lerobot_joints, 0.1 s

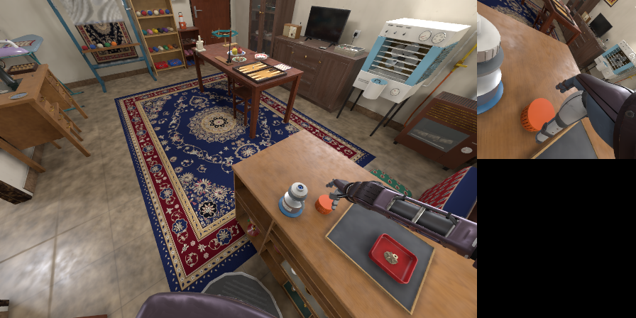R joints 75 54 -105 97 40 -41 64, 537 -223 100, -1 0 -100, 99 11 -1, 81, tips 13 -11 103, 20 88 105, 5 90 105, -8 34 55, -18 33 50. Torso joints 729. Base. Camera 125 23 668, 63 22 -75, 33 -95 0
{"j1.pos": 74.6, "j2.pos": 54.0, "j3.pos": -105.0, "j4.pos": 96.7, "j5.pos": 40.3, "j6.pos": -40.8, "j7.pos": 63.6, "grip.pos": 100, "thumb_x.pos": 12.9, "thumb_y.pos": -10.7, "thumb_z.pos": 103.1, "index_x.pos": 19.9, "index_y.pos": 88.0, "index_z.pos": 104.7, "middle_x.pos": 5.4, "middle_y.pos": 89.6, "middle_z.pos": 105.1, "ring_x.pos": -8.0, "ring_y.pos": 33.7, "ring_z.pos": 55.0, "little_x.pos": -17.5, "little_y.pos": 32.8, "little_z.pos": 49.9, "t1.pos": 729.3, "forward.pos": 0.0, "left.pos": 0.0, "turn_left.pos": 0.0}

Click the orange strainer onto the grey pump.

{"j1.pos": 73.8, "j2.pos": 53.8, "j3.pos": -105.6, "j4.pos": 95.7, "j5.pos": 37.9, "j6.pos": -39.8, "j7.pos": 65.7, "grip.pos": 100, "thumb_x.pos": 13.0, "thumb_y.pos": -10.7, "thumb_z.pos": 102.7, "index_x.pos": 20.0, "index_y.pos": 89.7, "index_z.pos": 104.6, "middle_x.pos": 5.4, "middle_y.pos": 89.8, "middle_z.pos": 105.1, "ring_x.pos": -8.0, "ring_y.pos": 33.7, "ring_z.pos": 54.8, "little_x.pos": -17.3, "little_y.pos": 32.7, "little_z.pos": 49.8, "t1.pos": 729.7, "forward.pos": 0.0, "left.pos": 0.0, "turn_left.pos": 0.0}
